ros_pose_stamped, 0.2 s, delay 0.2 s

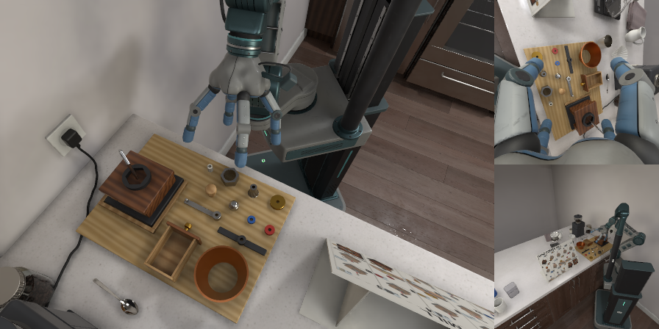R 312 289 1183, 23 45 -86, 97 -15 19, 156, tips 0 -87 158, 88 0 158, 0 88 158, -88 0 158. Base. Camera 377 648 1699, -13 -49 -87, -97 24 1
pose: {position: {x: 0.3117, y: 0.2894, z: 1.1830}, orientation: {x: -0.716, y: -0.647, z: -0.245, w: 0.091}}
gripper: {position: 0.1561}
thumb: {thumb_x: 0.0000, thumb_y: -0.0869, thumb_z: 0.1581}
index: {index_x: 0.0882, index_y: 0.0000, index_z: 0.1581}
middle: {middle_x: 0.0000, middle_y: 0.0882, middle_z: 0.1581}
ring: {ring_x: -0.0882, ring_y: 0.0000, ring_z: 0.1581}
base: {forward: 0.0000, left: 0.0000, turn_left: 0.000}

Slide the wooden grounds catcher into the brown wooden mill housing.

pose: {position: {x: 0.3722, y: 0.3251, z: 1.1029}, orientation: {x: -0.677, y: -0.683, z: -0.269, w: 0.054}}
gripper: {position: 0.1221}
thumb: {thumb_x: 0.0000, thumb_y: -0.0689, thumb_z: 0.1578}
index: {index_x: 0.0700, index_y: 0.0000, index_z: 0.1579}
middle: {middle_x: 0.0000, middle_y: 0.0701, middle_z: 0.1579}
ring: {ring_x: -0.0700, ring_y: 0.0000, ring_z: 0.1579}
base: {forward: 0.0000, left: 0.0000, turn_left: -0.001}
